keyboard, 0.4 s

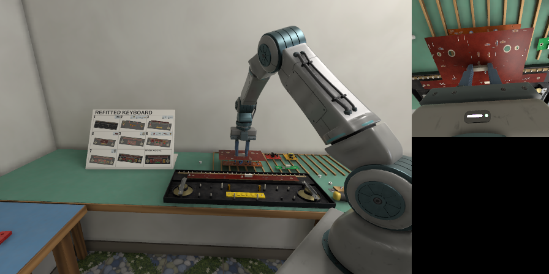R 168 352 858, -1 100 1, 100 1 -4, 33. Base. Camera 445, 0 30 95, 100 -1 0

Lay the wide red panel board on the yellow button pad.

> a9 f1 s108 x10
